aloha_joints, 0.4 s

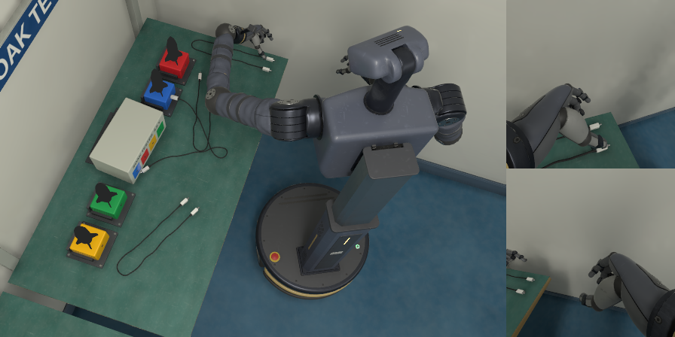R joints 7 30 -41 132 -5 -74 97, 452 -79 143, 32 56 -77, 87 -50 -1, 23, tips 15 21 125, 15 73 125, 6 44 74, -10 40 66, -21 40 59. L joints 43 34 -42 62 98 -58 -15, 610 175 87, -28 -58 -76, -90 43 0, 56, tips 15 4 125, 15 -91 126, 6 -44 75, -10 -40 66, -21 -39 60. Torso joints 763. Base. Camera -563 477 1635, 39 -10 -91, -14 -99 5
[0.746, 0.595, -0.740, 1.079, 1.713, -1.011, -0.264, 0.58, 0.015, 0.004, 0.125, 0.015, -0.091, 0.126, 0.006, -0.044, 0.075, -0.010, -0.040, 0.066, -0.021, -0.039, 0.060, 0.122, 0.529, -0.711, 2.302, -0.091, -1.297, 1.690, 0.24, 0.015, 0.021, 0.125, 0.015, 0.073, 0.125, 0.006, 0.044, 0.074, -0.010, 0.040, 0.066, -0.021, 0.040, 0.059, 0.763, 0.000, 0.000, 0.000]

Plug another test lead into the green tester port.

[0.714, 0.520, -0.718, 0.930, 1.727, -0.989, -0.417, 0.28, 0.015, -0.019, 0.124, 0.015, -0.073, 0.125, 0.006, -0.044, 0.075, -0.010, -0.040, 0.067, -0.021, -0.039, 0.060, 0.122, 0.529, -0.711, 2.303, -0.092, -1.297, 1.690, 0.24, 0.015, 0.021, 0.125, 0.015, 0.073, 0.125, 0.006, 0.044, 0.074, -0.010, 0.040, 0.066, -0.021, 0.040, 0.060, 0.763, 0.000, 0.000, 0.000]
